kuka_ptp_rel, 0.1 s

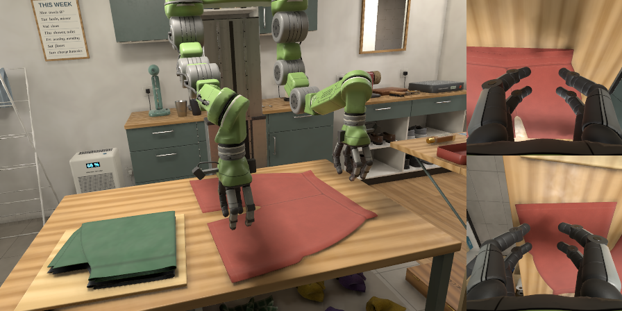R joints -2 37 35 17 146 108 -36, 659 -173 124, 0 0 -100, -100 -7 0, 44, tips 18 -30 146, 18 30 146, -18 30 146, -18 -30 146. L joints 3 -4 47 66 124 143 -55, 513 217 124, 0 -1 -100, 100 6 0, 44, tips 18 30 146, 18 -29 147, -18 -29 147, -18 29 147. Torso joints 784. Base. Camera 1304 -297 488, -93 18 -31, 21 97 -7

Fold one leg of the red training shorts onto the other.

R: PTP_REL {A1 -0.01, A2 -0.75, A3 0.87, A4 0.25, A5 -0.19, A6 0.38, A7 -0.18}
R: GRIP(44.1)
L: PTP_REL {A1 0.01, A2 -0.48, A3 0.35, A4 0.32, A5 -0.14, A6 0.20, A7 -0.16}
L: GRIP(44.1)
SET_base({forward 17.2, left 0.0, turn_left 0.00})
